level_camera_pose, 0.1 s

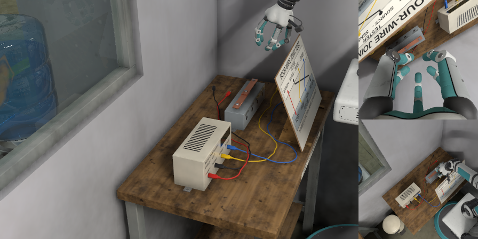R 281 720 1718, -36 93 8, -87 -37 32, 42, tips 0 -29 147, 28 -9 147, 17 24 147, -17 23 147, -28 -9 147. Base. Camera 1069, -2 51 86, 100 5 0
R570680679464593508413463532042t500500500i500500500m500500500r500500500l500500500 B500500500

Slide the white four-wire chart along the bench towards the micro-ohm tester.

R582682684477597506410476537042t500499500i501500500
